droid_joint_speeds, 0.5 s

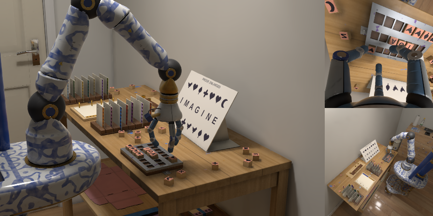R joints 4 18 -15 119 8 44 -100, 424 -103 77, -2 2 -100, 23 97 2, 56, tips 0 -36 147, 31 18 146, -31 18 147. Torso joints 532. Base. Camera -287 -1390 679, 45 84 -31, 88 -47 0

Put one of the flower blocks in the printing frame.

[0.15, 0.62, -0.16, -0.95, 0.21, 0.37, 0.26, 0.60, 0.000, 0.000, 0.000, 0.000, 0.000, 0.000, 0.000, 0.000, 0.000, 0.002, 0.000, 0.000, 0.000]
